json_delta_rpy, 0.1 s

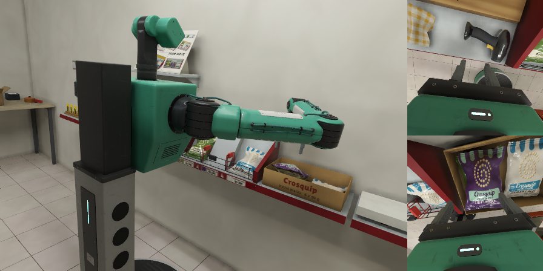R 626 -371 150, -6 1 -100, 0 -100 -1, 110. L 501 405 130, 25 0 -97, 1 -100 0, 44. Base. Camera -554 -712 496, 78 57 -26, 60 -79 8

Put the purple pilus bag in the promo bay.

{"right": {"position": {"x": 3.8, "y": -7.6, "z": -3.7}, "rotation": {"roll": -0.3, "pitch": 0.6, "yaw": -0.1}}}
